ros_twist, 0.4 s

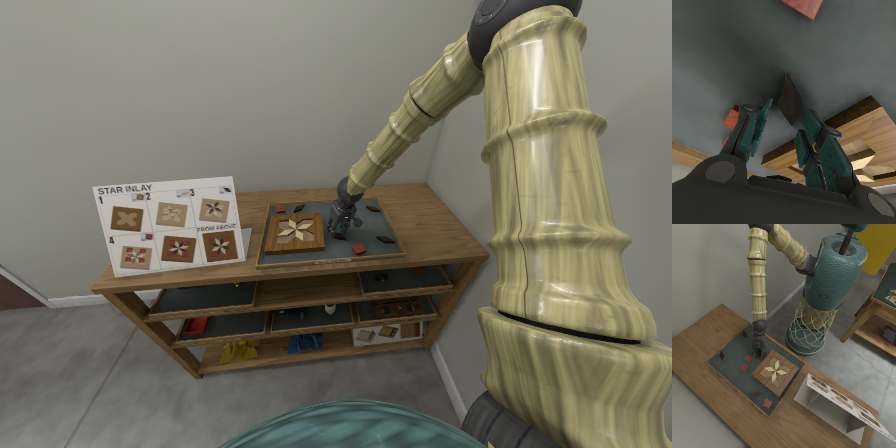R 779 -265 40, 34 8 -94, -21 98 1, 43. Camera 132 -30 611, 74 -27 -62, -34 -94 0

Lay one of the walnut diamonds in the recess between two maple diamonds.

twist: {linear: {x: 0.001, y: -0.001, z: -0.002}, angular: {x: 0.00, y: 0.00, z: 0.00}}
gripper: {position: 0.000}
